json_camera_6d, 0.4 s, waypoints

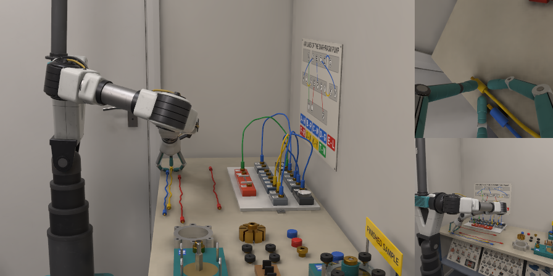R -140 118 2142, -3 58 81, 3 81 -58, 19, tips 0 -17 199, 14 5 198, -14 5 198. Base. Camera 583, 0 -98 -21
{"arm": {"position": [-0.140, 0.118, 2.142], "rotation": [0.999, -0.010, 0.042, 0.032, 0.812, -0.583], "gripper": 0.019, "thumb": [0.000, -0.017, 0.199], "index": [0.014, 0.005, 0.198], "middle": [-0.014, 0.005, 0.198]}, "base": [0.000, 0.000, 0.000]}

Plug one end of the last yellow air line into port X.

{"arm": {"position": [-0.141, 0.121, 2.143], "rotation": [0.999, -0.008, 0.042, 0.032, 0.810, -0.586], "gripper": 0.007, "thumb": [0.000, -0.018, 0.199], "index": [0.001, 0.006, 0.201], "middle": [-0.001, 0.006, 0.201]}, "base": [0.000, 0.000, 0.000]}
